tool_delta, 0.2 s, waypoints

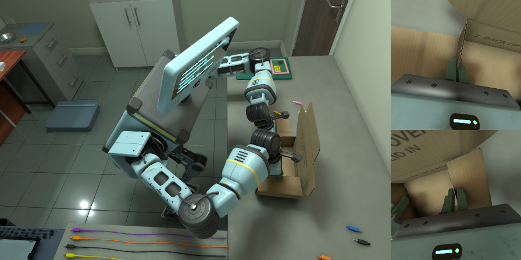R 239 835 469, 36 93 -6, -22 3 -97, 8. L 284 896 663, 50 86 -9, -19 1 -98, 2. Base. Camera 927, -7 76 65, 100 9 0

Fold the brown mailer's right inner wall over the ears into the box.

R502504500503499500501 L499500503499500501498 B500500500
